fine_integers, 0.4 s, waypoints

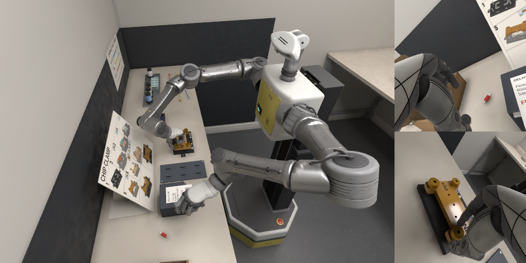R 587 -7 54, 0 0 -100, -80 -60 0, 17, tips 15 27 134, 16 73 135, 7 48 80, -11 43 71. L 565 419 143, 32 11 -94, -89 -32 -34, 34, tips 14 -16 125, 16 -86 127, 7 -47 80, -11 -43 71. Base. Camera 571 818 891, -9 -73 -67, -99 14 -2
58693,-715,5358,-28091,13984,-6,1681,1474,2742,13434,1638,7324,13538,705,4761,8020,-1091,4342,7128,56524,41913,14267,-23328,16346,-2831,3401,1374,-1620,12540,1607,-8558,12654,663,-4724,8001,-1060,-4315,7082,0,0,0

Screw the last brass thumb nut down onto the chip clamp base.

58672,-721,5367,-28077,14014,-28,733,1549,3107,13441,1648,6426,13551,699,4756,8025,-1069,4342,7181,56477,41953,14273,-23336,16345,-2845,3410,1338,-1547,12547,1632,-8529,12605,665,-4724,8011,-1062,-4325,7041,-22,-6,-5
